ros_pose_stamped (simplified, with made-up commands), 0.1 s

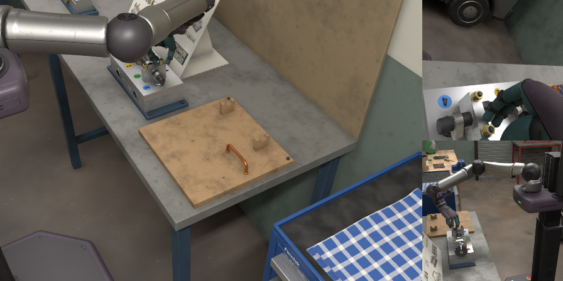R 553 52 116, 1 0 -100, -70 72 0, 20, tips 15 29 124, 24 64 125, 7 64 125, -10 40 66, -21 39 59. Base. Camera -12 -1066 971, 41 60 -69, 84 -53 3
pose: {position: {x: 0.5531, y: 0.0517, z: 0.1165}, orientation: {x: -0.377, y: 0.926, z: -0.001, w: 0.004}}
gripper: {position: 0.0202}
thumb: {thumb_x: 0.0146, thumb_y: 0.0289, thumb_z: 0.1244}
index: {index_x: 0.0236, index_y: 0.0640, index_z: 0.1252}
middle: {middle_x: 0.0067, middle_y: 0.0642, middle_z: 0.1252}
ring: {ring_x: -0.0099, ring_y: 0.0405, ring_z: 0.0661}
little: {little_x: -0.0214, little_y: 0.0388, little_z: 0.0593}
base: {forward: 0.0000, left: 0.0000, turn_left: 0.000}

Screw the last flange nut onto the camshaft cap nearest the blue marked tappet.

pose: {position: {x: 0.5533, y: 0.0516, z: 0.1177}, orientation: {x: -0.601, y: 0.800, z: 0.000, w: -0.001}}
thumb: {thumb_x: 0.0149, thumb_y: 0.0293, thumb_z: 0.1244}
index: {index_x: 0.0236, index_y: 0.0644, index_z: 0.1259}
middle: {middle_x: 0.0067, middle_y: 0.0643, middle_z: 0.1253}
ring: {ring_x: -0.0099, ring_y: 0.0404, ring_z: 0.0653}
little: {little_x: -0.0207, little_y: 0.0389, little_z: 0.0592}
base: {forward: 0.0001, left: -0.0001, turn_left: 0.000}
